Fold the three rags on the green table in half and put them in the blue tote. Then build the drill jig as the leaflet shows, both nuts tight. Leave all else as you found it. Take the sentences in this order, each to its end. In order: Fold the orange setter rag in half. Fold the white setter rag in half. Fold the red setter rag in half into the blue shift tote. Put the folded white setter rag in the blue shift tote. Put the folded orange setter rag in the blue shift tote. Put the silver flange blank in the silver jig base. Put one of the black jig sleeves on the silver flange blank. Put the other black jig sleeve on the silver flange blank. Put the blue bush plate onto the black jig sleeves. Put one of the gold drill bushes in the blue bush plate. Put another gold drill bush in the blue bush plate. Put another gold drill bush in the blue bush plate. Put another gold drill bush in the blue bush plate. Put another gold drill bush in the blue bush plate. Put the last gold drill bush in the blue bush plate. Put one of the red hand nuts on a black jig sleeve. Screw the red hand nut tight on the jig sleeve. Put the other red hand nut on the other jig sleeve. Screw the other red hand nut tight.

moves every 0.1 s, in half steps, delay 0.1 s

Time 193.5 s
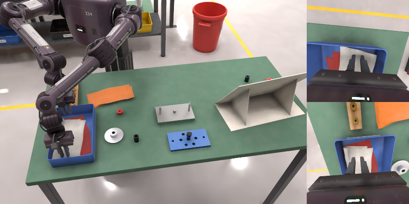C546 R392733459500600500599500514015e348631510 L398749408502599486401500487015e447650465

L500508502
hold
L501498504
hold
hold
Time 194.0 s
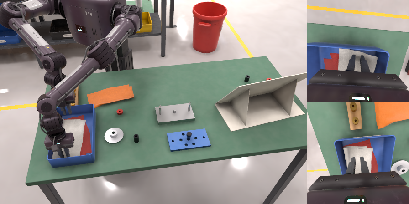C546 R392733459500600500599500514015e348631510 L397751407502599486401500486015e446652465

L501500504
L501502504
L501504504
L504504503
L504504503
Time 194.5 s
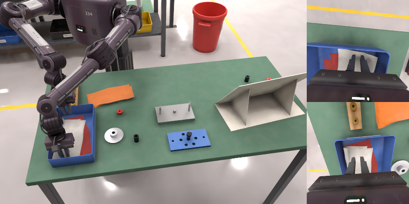C546 R392733459500600500599500514015e348631510 L397752407502599486401500486015e446652465

hold
hold
hold
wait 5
R500496502 L501492504
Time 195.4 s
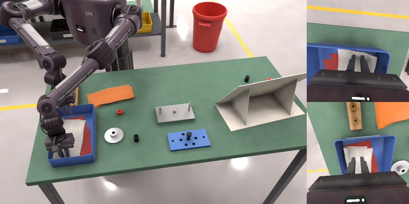C546 R392733459500600500599500514015e348631510 L397752407502599486401500486015e446653465

R500494502 L503476507e503498496
R500490502 L502458509e511488496
R499484504500500500503 L502444511502498500503
R497480505 L503428515504498501500
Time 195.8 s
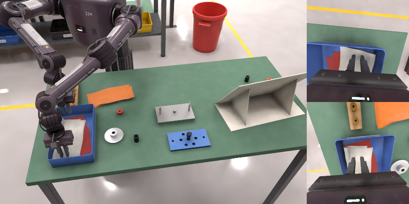C546 R392732458500600500599500514015e348630510 L397746408502599486401500486015e448650464

R495478505500498500508 L505422524508498502508
R488478508500492500500 L511432537512492502500
R481482512500484500506 L514450550514484501506
R476488516500476500500 L516470552510476500500e525480497
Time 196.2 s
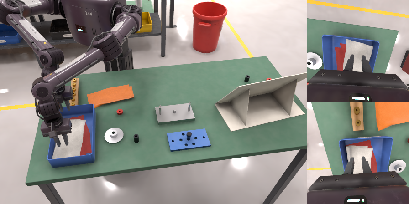C546 R390727459500600500598500518025e346627511 L399731414501600493402499481024e454641463

R476494516500470500500e487482512 L516484552506470501500e529480498
R476496516500470500500e489484512 L516492552504468501500e531488496
R476496516500468500503e488486510 L516492550504468501503e529490498
R478498516500468500500 L517494548502468500500e527486499
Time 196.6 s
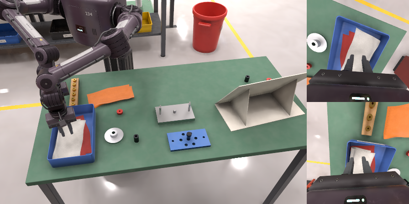C546 R385726462500600500592500539028e342623514 L402727425501600497408500460027e462637462

R478498516500468500500 L515496548502468500500e524486501
R478498516500468500500 L516498550502468500500e527496499
R476496516500468500503 L514496550502468500503e525500499
R480498516500468500500 L515496548502468500500e520496500
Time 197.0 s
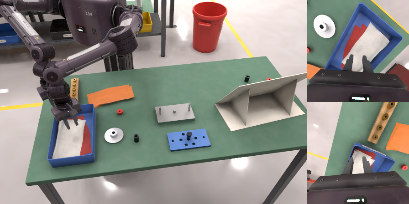C546 R380726465500600500579500561031e339620517 L405727435500600499421499439030e470634462

R478498516500470500500 L515496546500468500500e516486503
R479498514500468500500 L515498546500468500500
R478500516500468500503 L515498548502468500503
R478498516500470500500 L515498548502470500500
